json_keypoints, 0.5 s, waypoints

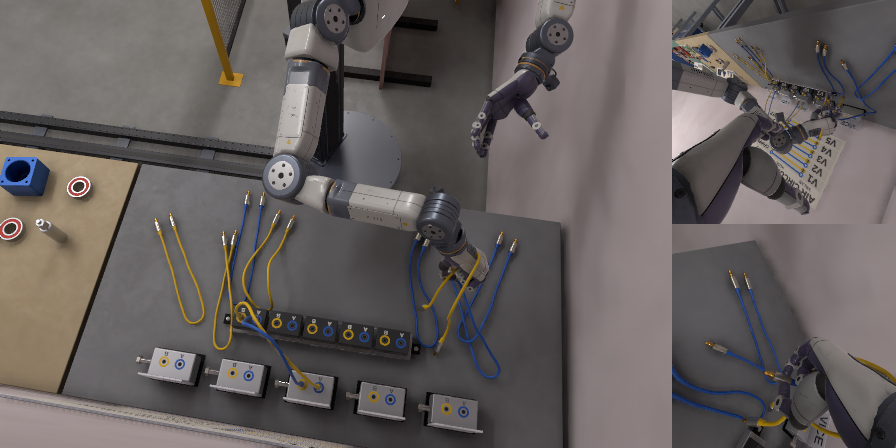R 590 -488 128, 5 -41 -91, 86 47 -17, 0, tips 16 36 105, 18 57 108, 6 45 63, -10 43 56, -22 42 51. L 540 -250 330, 55 -84 2, 71 48 52, 96, tips 15 12 123, 21 -106 124, 4 -106 125, -13 -107 122, -28 -104 102. Base. Camera 548 -877 1184, -22 32 -92, 84 55 -1
{"right": {"points": [584.1, -438.2, 237.6, 581.5, -492.4, 130.1, 598.8, -482.9, 126.8], "thumb": [16.4, 36.2, 104.7], "index": [18.4, 57.5, 107.9], "middle": [6.4, 44.9, 63.4], "ring": [-10.0, 43.1, 55.8], "little": [-21.7, 41.6, 50.8]}, "left": {"points": [474.3, -150.0, 327.5, 581.0, -222.7, 360.4, 499.0, -277.9, 299.6], "thumb": [15.0, 12.0, 123.1], "index": [21.1, -105.7, 124.2], "middle": [4.0, -106.2, 125.3], "ring": [-12.6, -106.9, 121.6], "little": [-28.2, -104.4, 102.2]}, "base": [0.0, 0.0, 0.000]}

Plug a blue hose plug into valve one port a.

{"right": {"points": [574.7, -452.1, 218.1, 572.8, -537.0, 132.8, 591.9, -532.2, 129.8], "thumb": [20.6, 57.0, 91.9], "index": [23.4, 36.6, 92.2], "middle": [6.4, 44.2, 63.0], "ring": [-10.1, 43.3, 55.6], "little": [-21.0, 40.8, 51.5]}, "left": {"points": [473.9, -150.0, 327.6, 580.6, -222.7, 360.6, 498.7, -277.9, 299.7]}, "base": [0.1, 0.0, 0.000]}
